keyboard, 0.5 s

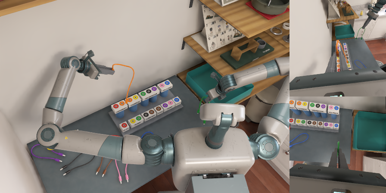R 415 1259 986, -16 94 30, 88 -1 48, 5. L -144 1069 1020, 65 62 44, 56 0 -83, 12. Base. Camera 1559, 3 78 62, 100 -3 0

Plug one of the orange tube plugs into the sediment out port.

L> x11
